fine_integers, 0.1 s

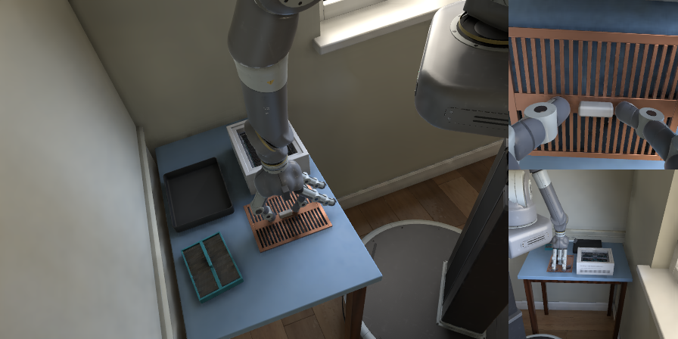R 423 178 28, 0 0 -100, -76 -65 0, 45, tips 0 -36 176, 30 120 162, 0 33 177, -30 120 162. Base. Camera 151 670 806, 38 -57 -73, -90 -39 -17
42319,17850,2844,-28515,13105,6,4520,0,-3584,17589,3034,11950,16158,0,3266,17744,-3034,11950,16158,0,0,0

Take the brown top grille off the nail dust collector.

42318,17860,2909,-28518,13110,11,1628,0,-2185,17289,3034,11650,16358,0,1366,17245,-3034,11650,16358,29,0,2
